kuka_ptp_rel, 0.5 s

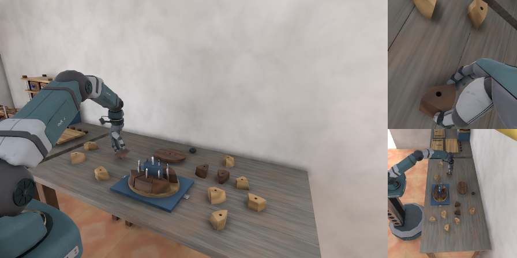R joints -24 59 57 57 -45, 648 243 57, -14 -52 -84, 35 77 -54, 55, tips 15 12 124, 24 80 125, 6 84 125. Torso joints 596. Base. Camera -89 -432 514, 88 34 -34, 37 -93 3

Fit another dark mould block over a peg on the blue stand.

PTP_REL {A1 -1.03, A2 5.01, A3 -8.51, A4 16.54, A5 -28.93}
GRIP(40.4)
